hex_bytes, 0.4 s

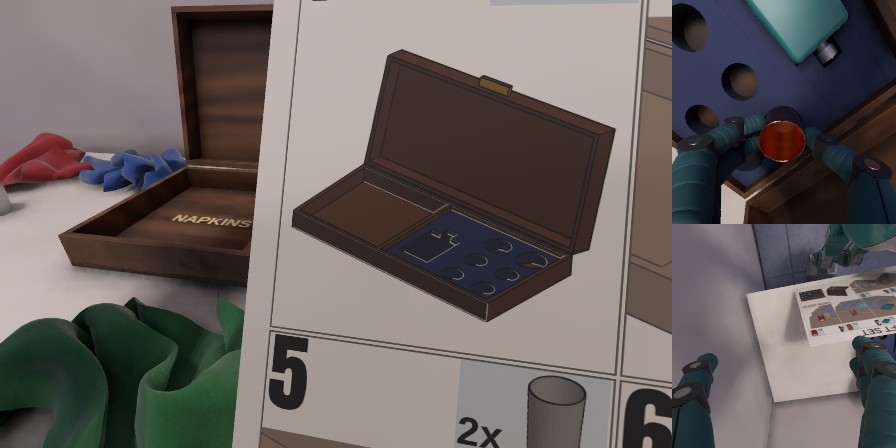R 436 -271 -14, 0 100 0, -95 0 30, 126, tips 0 -75 146, 12 74 147, -12 74 147. L 76 144 392, 0 100 0, -57 0 82, 36, tips 0 27 146, 12 -26 147, -12 -27 147. Base. Head 17 29. Camera 204, 0 48 88, 100 0 0

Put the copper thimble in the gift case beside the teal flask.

80080080080080080000080080080080080080080080080080080080080080080093F8008867FF8007997FF8007997FE800800800800800
